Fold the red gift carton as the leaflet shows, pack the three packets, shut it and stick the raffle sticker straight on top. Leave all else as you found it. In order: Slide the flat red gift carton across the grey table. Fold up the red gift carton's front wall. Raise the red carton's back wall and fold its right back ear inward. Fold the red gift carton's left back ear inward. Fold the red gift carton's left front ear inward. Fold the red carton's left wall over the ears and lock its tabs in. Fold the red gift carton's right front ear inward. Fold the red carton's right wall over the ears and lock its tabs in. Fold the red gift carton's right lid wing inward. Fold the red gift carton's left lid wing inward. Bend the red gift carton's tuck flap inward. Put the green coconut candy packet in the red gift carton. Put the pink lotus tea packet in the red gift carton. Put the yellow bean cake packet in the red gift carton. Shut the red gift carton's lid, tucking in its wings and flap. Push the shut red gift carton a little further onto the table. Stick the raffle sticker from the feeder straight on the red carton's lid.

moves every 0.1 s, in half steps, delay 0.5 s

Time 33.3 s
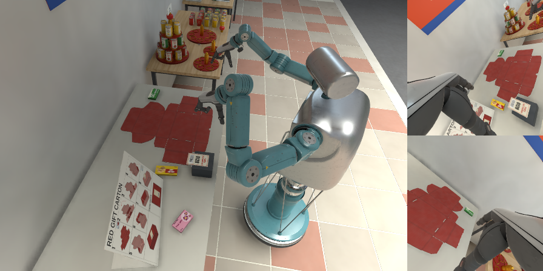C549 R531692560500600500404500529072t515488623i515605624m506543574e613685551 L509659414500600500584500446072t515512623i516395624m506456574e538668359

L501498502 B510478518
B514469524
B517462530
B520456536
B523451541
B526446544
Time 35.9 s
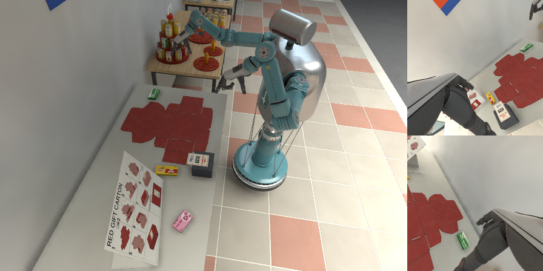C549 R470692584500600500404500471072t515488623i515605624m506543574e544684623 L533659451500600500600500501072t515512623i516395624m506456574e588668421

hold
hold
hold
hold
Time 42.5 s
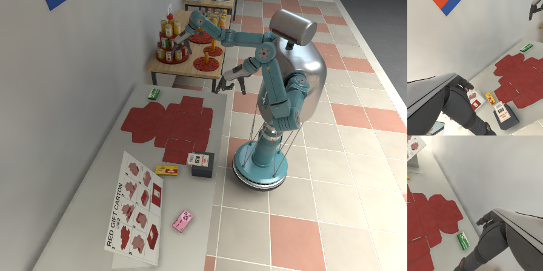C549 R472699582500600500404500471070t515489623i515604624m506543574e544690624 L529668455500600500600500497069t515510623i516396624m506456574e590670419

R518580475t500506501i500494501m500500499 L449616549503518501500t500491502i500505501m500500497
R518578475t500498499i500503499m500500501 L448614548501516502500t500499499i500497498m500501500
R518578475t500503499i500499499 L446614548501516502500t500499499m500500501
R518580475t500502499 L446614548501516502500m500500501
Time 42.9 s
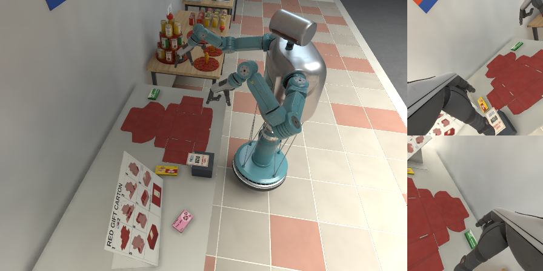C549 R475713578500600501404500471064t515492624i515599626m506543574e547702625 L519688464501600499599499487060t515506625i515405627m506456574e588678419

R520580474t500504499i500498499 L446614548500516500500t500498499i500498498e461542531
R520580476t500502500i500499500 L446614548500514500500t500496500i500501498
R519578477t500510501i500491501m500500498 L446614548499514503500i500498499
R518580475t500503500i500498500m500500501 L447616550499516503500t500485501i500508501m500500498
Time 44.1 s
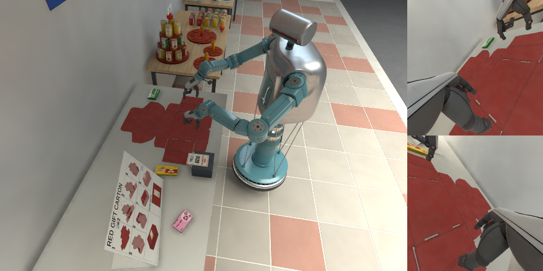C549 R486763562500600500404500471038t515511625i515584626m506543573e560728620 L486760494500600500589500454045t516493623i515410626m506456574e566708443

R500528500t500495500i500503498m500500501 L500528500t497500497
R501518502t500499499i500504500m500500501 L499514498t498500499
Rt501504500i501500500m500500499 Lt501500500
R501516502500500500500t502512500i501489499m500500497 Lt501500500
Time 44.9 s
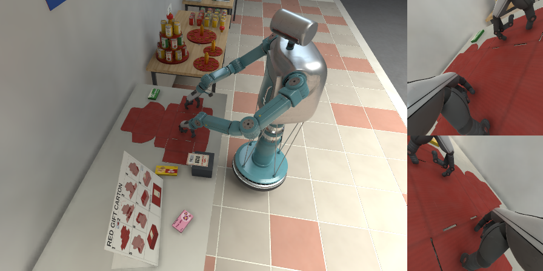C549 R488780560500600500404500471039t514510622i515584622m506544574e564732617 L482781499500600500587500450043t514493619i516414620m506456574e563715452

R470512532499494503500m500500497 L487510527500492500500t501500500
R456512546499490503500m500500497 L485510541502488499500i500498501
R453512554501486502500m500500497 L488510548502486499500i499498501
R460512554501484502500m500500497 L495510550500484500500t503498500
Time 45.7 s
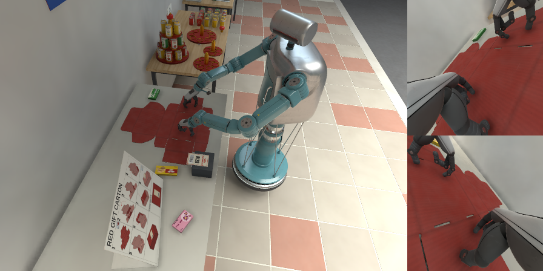C549 R482780566501600500406501465027t520516623i516574621m506544566e561728620 L479781504500600500590500456043t513494619i515415619m506456574e560716458

R501510528501490502500 L525510524501490497500t504501501
R504510520501492502500 L523510519501492497500t505502501
R506510515 L518510512500494500500i501501501
L511510506500496500500t505503501i501502501
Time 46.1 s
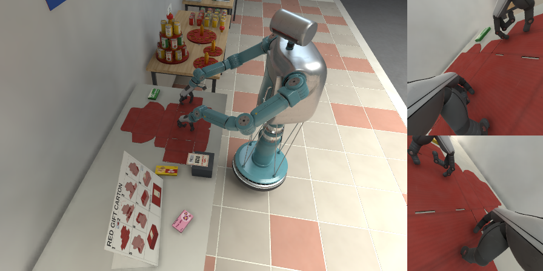C549 R476780574501600500411501455023t520521622i516574621m506544563e559725622 L480781513499600500594501465042t514492618i514413620m506456574e560718462

Lt505504501
Li501503500
Lt504504501i501503500
R502508506t501495501 L504508500t504506503i501500504
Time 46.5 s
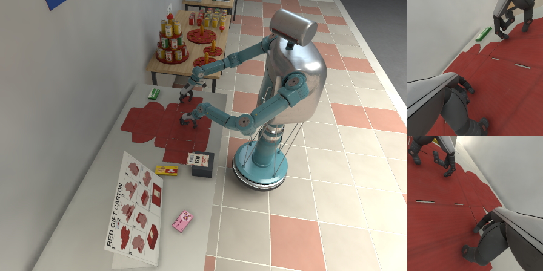C549 R476780578500600500414500450021t520523621i516574621m506545563e559725626 L484781517500600500596500471042t514491618i515411620m506456574e561720462

R502496506t501492502i499504502m500499502 L504496500t505505504i500499505
R502484504t497486503i499512504m500499506 L502486499t503505503
R504476494500502500500t495482502i499516504m500497509 L498480494500502500500t499503503i501496503
R506478484500506500500t495485501i499513502m500499508 L493478488500506500500t496501502i500497501
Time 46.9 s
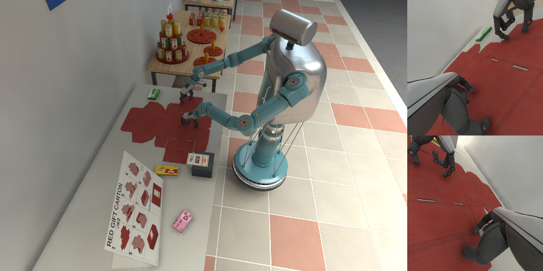C549 R477780578499600500414499449021t519524621i516574621m506545563e560725626 L485781518500600500596500472042t516492619i516413620m506456574e561720462

R513488475500512500500t498489500i500509501m500500506 L490486482500510500500t497503501i499496500
R517496467500516500500t499495500i500504500 L487496479500512500500i499497499
R518500464500516500500t500496500i500504500 L484500478500514500500t499503500i500496499e494482490
R517500463500516500500t500498500i500501500 L486500476500514500500i500498500
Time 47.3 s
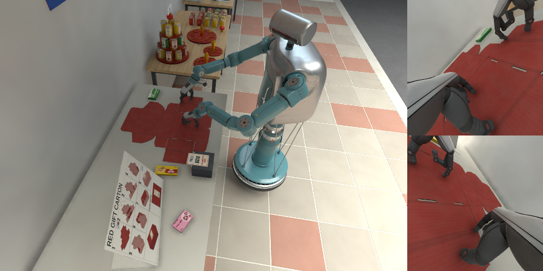C549 R477778579500600500413500450038t517511624i515585624m506543568e560725627 L485778517500600500596500471049t519497623i516411625m506456574e561720460

R520502464500518500500t500496500i500504500 L486498476500514500500t499503500i500497500
R520502464500518500500t500498500i500501500e503508481 L486498478500514500500t499501500i500499500
R518502464500516500500t500496500i500504500 L487500479500514500500t500503500i500497500
R514504470500514500500 L487504479500512500500
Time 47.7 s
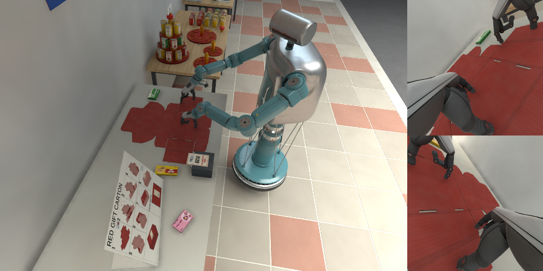C549 R481776572500600500408500460054t515500624i515594625m506543574e561727625 L482777513500600500593500462055t516501624i515406625m506456574e560717458

R510510478500510500500 L490510487
R506516489 L495516493500504500500t500501500
R503520497 L499520498
R500518500 L500518500
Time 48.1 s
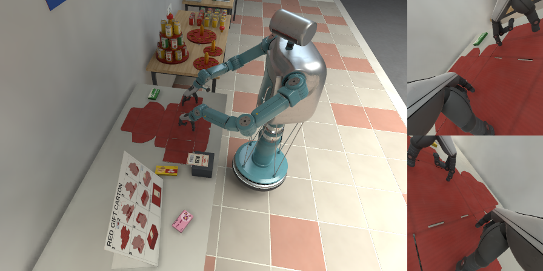C549 R484776565500600500404500470058t515497624i515597625m506543574e562729621 L480776509500600500589500454058t515503624i515403625m506456574e560714457

R500514500 L501514502
R500512500 L500510500
L502510499
hold
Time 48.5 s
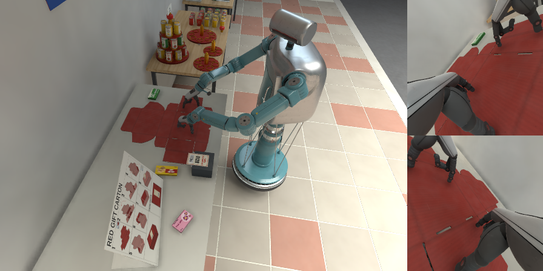C549 R485779562500600500403500475062t515495624i515599625m506543574e563730618 L479779507500600500587500451061t515505624i515401625m506456574e559715458

hold
R491510510500498500500t501501501 L498510505499498498500
R482510520500496500500i501499501 L494512516499494498500i500499500
R469510535500492500500 L488512529500490500500t501499501
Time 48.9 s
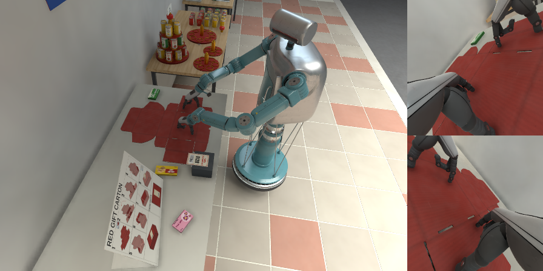C549 R485780562500600500403500475062t514494624i515599625m506543574e563730617 L479780507499600500587500451062t515506624i515402625m506456574e559715459

R462510544501488497500t498503500 L486512538499488498500
R462510548502486499500t498504501i500497500 L489510541499486498500t502497501i501499500
R465510547500486500500t497509502i499492501m500500498 L495510541499486498500t502496501
R473510544502486499500t498515503i499486502m500500497 L505510539499486498500t503496501i502500500
R480510541502488499500t498515502i499487502m500500497 L511510537500486500500t504496501
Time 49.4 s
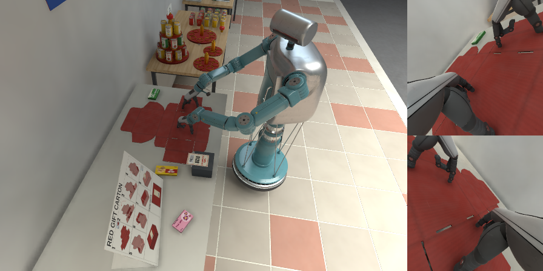C549 R481780565499600500405499470063t518492624i516599626m506543574e562729618 L477780510499600500589501455064t514508624i514401625m506456574e558716461

R490512534502488499500t499511501i500490501m500500497 L518510532500486500500t504496501
R498514531502488499500m500500497 L520510528502488499500t505496501i501502501
R501514528502490499500t497504500i500497500m500500497 L520510522502490499500t506496501
R504516520t496501500i500501500m500500497 L520510516500492500500
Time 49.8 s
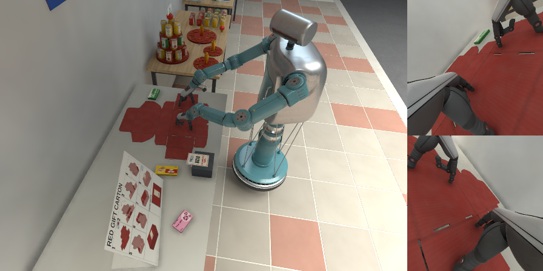C549 R475780572499600500408499462058t517496625i516595626m506543572e559725621 L476780517500600500593500463064t513507624i514400625m506456574e556716468

R504516514502496499500t495498499i499504499m500500497 Lt506497501
Rt496496499i500505499m500500497 L506512504t506498501i500503501
Rt496494499i500506499m500501499 L503512503t507499500
R501514508500500500500t495493499i500505500m500501501
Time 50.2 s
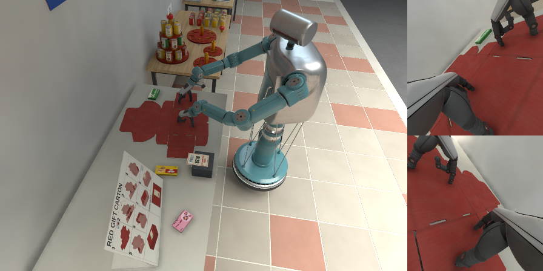C549 R474779578500600500411499454046t520504626i516588627m506543568e558724624 L480780523500600500596500471062t513504624i516400625m506456574e557718469

Rt495489498i500506499m500500506 Lt503498501
R501514513500498500500t494488497m500500506 L504512505500498500500t501494501i500506501m500500498
R497512519500494500500t494488497i500503499m500500506 L507512512500494500500t500490502i500510502m500500497
R493510525500490500500t495492498m500500504 L514512522500488500500t501488502i500511502m500500497
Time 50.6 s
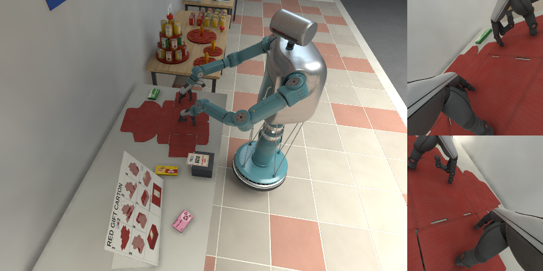C549 R474780578500600500412500453050t520504626i515593626m506544566e558723624 L481780523500600500596500472060t515504625i516401626m506456574e557719469

R492510532502486499500i498501500 L522512532500486500500t502490501m500500497e504510514
R499508533502486499500t499498500 L532514536500484500500t504494501i501505501m500500497
R510508530502486499500t500501500i498498500 L545516535502484499500m500500497
R523506525500488500500t501502501i499496501 L555516529502486499500t505501500i500501500m500500497
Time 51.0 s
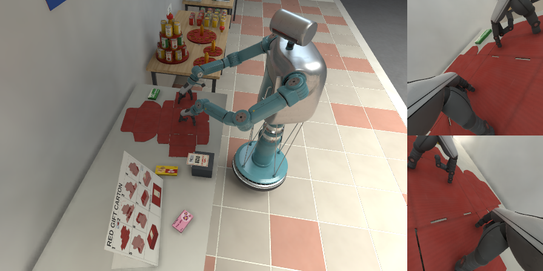C549 R474780579500600500412500452063t515493624i516599625m506544572e558723625 L481780524500600500596500473059t513503625i515403626m506456573e557719469

R536506520501490497500t501503501 L560516520500488500500t504504500i500499500m500500497
R547506513501492497500t501504501i500496501 L564516514500492500500t505507499i500498499m500500497
R551508509499494498500t501505501i500496501 L565516510499494498500t505509500i500497499m500500499
R551506507i501495501 L561516505t505511499i500497499m500500501
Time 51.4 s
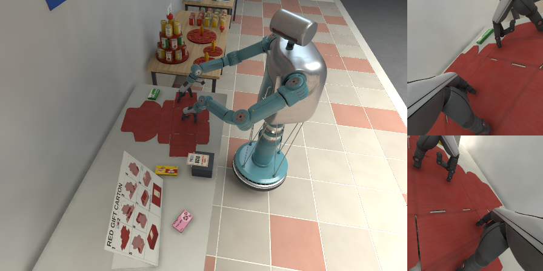C549 R475781585499600500418499442068t513489623i514602625m506544574e558723627 L487780531500600500599500484046t510493626i515408627m506456569e558721472

R547508504t502504501 L554516504m500500503e518514482
R538508504t503504501 L545516503500498500500t503508499i500496498m500500503e515510483
R529508503t504504501i501496501 L535516501t503506500i500497499
R520508500t504504500e509500516 L524516501t503508500i500496499
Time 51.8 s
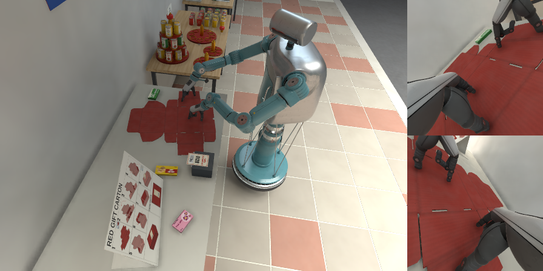C549 R483780587499600500421499439065t513492624i514600625m506544574e564725636 L498780534500600500599500489045t511492626i515408627m506456566e562725469

Rt505504500 Li500495498
Li500496498
L508516499t503504499i500500499m500500499
Rt504503501 Lt503499500i500504500m500500497
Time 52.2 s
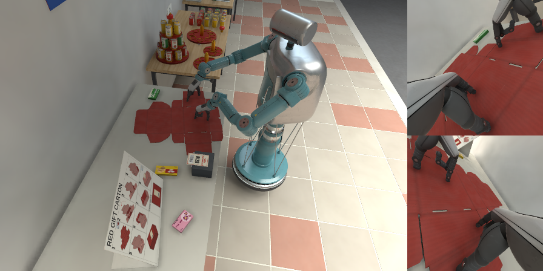C549 R490780588499600500421499438062t513494624i515599625m506544574e569727641 L506780534500600500599500490046t512493626i515409628m506456569e564727467

R504508500 Lt503498500i500505500
R512510502 L513514501t503500500i500502499m500500497
R521512504500502500500i501497500 L523514503t503503500i500498499m500500497
R536514509500506500500t504501501i501498500 L536514509500502500500t503506500i500495499m500499498
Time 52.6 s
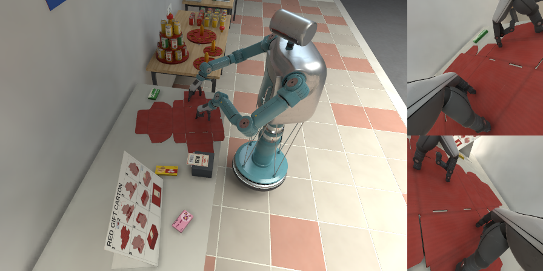C549 R491780588500600500421500438061t515495624i515599625m506544574e569727642 L506780535500600500600500490045t512493626i515410628m506456569e564727466

R552514515500512500500 L545514514500504500500t503508500i500493499
R566514524499518498500 L552516522502508499500t503510499i500492498m500500501
R573514530499524498500i500500501 L555516529502510499500t504510499i500492498m500500503
R572514533499526498500 L551514533499512498500t505508500i501496499
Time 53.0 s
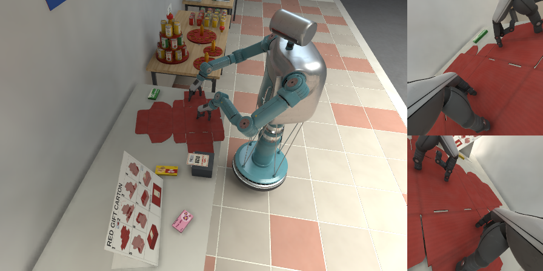C549 R493780588500600500421500438059t515496624i515597626m506544574e570727644 L508780535500600500600500490041t512491626i515414628m506456565e565727466

R566514533500526500500t504501501i499500500 L543514536499512498500t506508500i501495499
R554514532500524500500 L534514534500510500500t506508500m500500502
R541514526499520498500 L528514530502508499500t506505500i501496499
R527514517499514498500t506502501 L517514521501506497500t506501500i501499499m500500499
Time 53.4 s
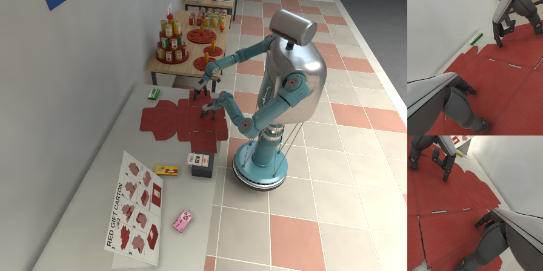C549 R506780593500600500414500450060t515495624i516598626m506544574e580729651 L518780539500600500599500484045t509493625i515411628m506456566e567730465

R517512510500510500500 L512514514t506498501i500501500m500500497
Ri499499500 Lt506497501
R508514503t507499499 Lt506498501m500500497
Ri499500500 Lm500499498
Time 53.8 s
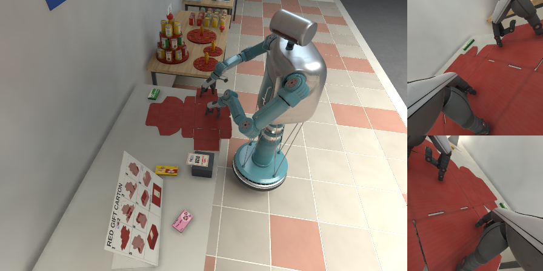C549 R515780598500600500407500463061t513495625i516599625m506544574e590730658 L523780545499600500597501477048t509496625i514412628m506456568e568731468

Rt507498499 Lt507497501i502501500
R504514500
R504502500t502502500i500497500 L507504506i502502500m500500499e497496499
R504480500t500508501i500491501m500500498 L507488506
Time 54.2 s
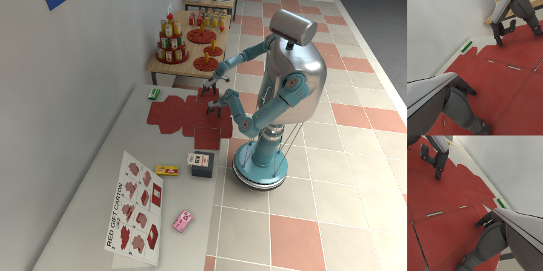C549 R516780599500600501406500465059t514497625i515598625m506544574e592730658 L524780545499600499597500476047t508496625i513412628m506456565e567731469

R509462496499502503500t499518501i501481502m500500497 L502478504500506500500
R519458488497500508500t500528500i502473500m500500497 L493474499500512500500t501499500i500498499
R534474477496500510500t500524499i502478499m500500497 L487482495500522500500t500495500i500499499
R548492469494500516500t499491499i500510499m500500503 L480490493502532499500t500511498i500481497m500501512
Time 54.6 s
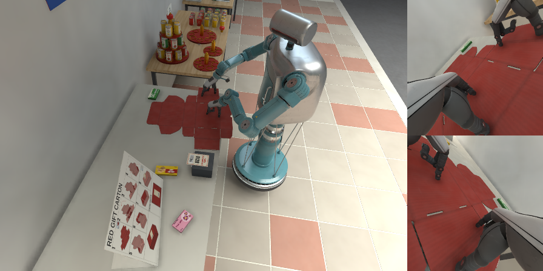C549 R517780599500600500406500465060t517496624i514599625m506544574e592730659 L524780546500600500597500476046t511495626i514413628m506455563e567731469

R556500464492502518500t499488499i499514500m500500503 L477498492502538499500t500511498i500484497
R559502460493502520500t499483498i499515496 L475500493500540500500i500486497m500501510
R559502460493502520500t500496493i500502492m500500501 L478504494500540500500t500504499i500495498m500500503
R561504459493500520500t500500495i500500496 L475502493500538500500i500496498
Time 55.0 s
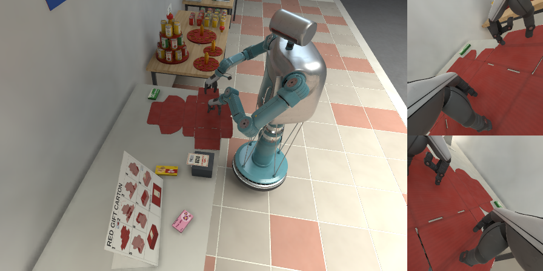C549 R521773597496600499406495466022t516521625i516572626m506544571e594729661 L523775546500600499595500468040t515492626i515419629m506455563e565728467

R561504459493500520500t500507500i500494501m500500499 L475502493500538500500t500499500i500496498e483466485
R559502460493500520500t500499499i500500497m500500501e565520484 L477502492500540500500t500498500i500493498e480464489
R560502462493500520500t500503492i500498492 L477504492502540499500t500489501i500502500m500500498
R560504462493502520500m500500501 L477502492502540499500t500499500i500496498m500499500
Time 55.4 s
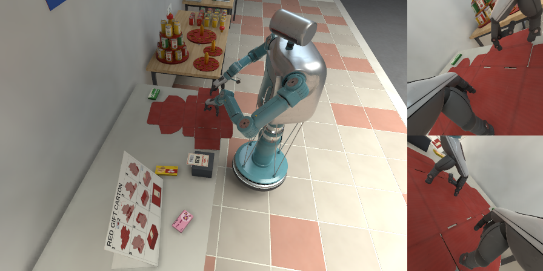C549 R534773588480598493408479468042t515508621i515585621m506544574e606734660 L518775544500600500580500440056t515502624i515407627m506457574e563723462

R561504459493502520500t500502491i500498492 L476502495500540500500t500501500i500496498m500500501
R559504460493500520500t500503493i500496493 L478502494500540500500t500504499m500500501
R549504467494500518500t501504494i501495494 L481506495500532500500
R532502478496500512500t500502500i500498500 L488512496500522500500i500495498
